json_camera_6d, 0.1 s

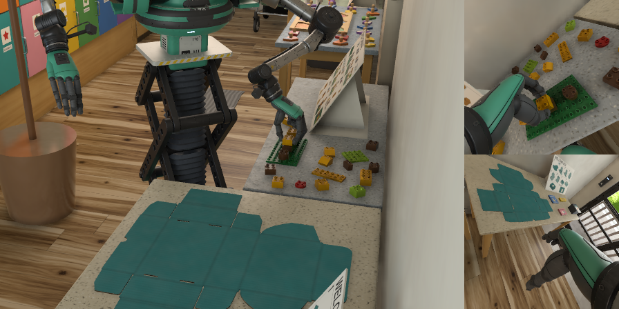R -422 -137 1643, -2 90 44, 44 40 -81, 96, tips 15 -12 123, 21 106 124, 4 106 125, -13 107 122, -28 104 102. L 178 -49 1932, -1 91 42, -96 -13 26, 26, tips 14 -24 124, 23 -64 125, 6 -65 125, -10 -43 56, -22 -42 50. Base. Camera 843, 2 -90 -44
{"right": {"position": [-0.422, -0.137, 1.643], "rotation": [0.899, -0.179, 0.400, 0.438, 0.399, -0.806], "gripper": 0.096, "thumb": [0.015, -0.012, 0.123], "index": [0.021, 0.106, 0.124], "middle": [0.004, 0.106, 0.125], "ring": [-0.013, 0.107, 0.122], "little": [-0.028, 0.104, 0.102]}, "left": {"position": [0.178, -0.049, 1.932], "rotation": [-0.290, 0.401, -0.869, -0.957, -0.129, 0.259], "gripper": 0.026, "thumb": [0.014, -0.024, 0.124], "index": [0.023, -0.064, 0.125], "middle": [0.006, -0.065, 0.125], "ring": [-0.010, -0.043, 0.056], "little": [-0.022, -0.042, 0.050]}, "base": [0.000, 0.000, 0.000]}

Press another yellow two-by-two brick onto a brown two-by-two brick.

{"right": {"position": [-0.422, -0.137, 1.643], "rotation": [0.899, -0.179, 0.400, 0.438, 0.400, -0.805], "gripper": 0.096, "thumb": [0.015, -0.012, 0.123], "index": [0.021, 0.106, 0.124], "middle": [0.004, 0.106, 0.125], "ring": [-0.013, 0.107, 0.122], "little": [-0.028, 0.104, 0.102]}, "left": {"position": [0.178, -0.051, 1.931], "rotation": [-0.290, 0.401, -0.869, -0.957, -0.131, 0.259], "gripper": 0.011, "thumb": [0.017, -0.055, 0.113], "index": [0.021, -0.049, 0.120], "middle": [0.006, -0.050, 0.119], "ring": [-0.011, -0.042, 0.056], "little": [-0.022, -0.042, 0.050]}, "base": [0.000, 0.000, 0.000]}
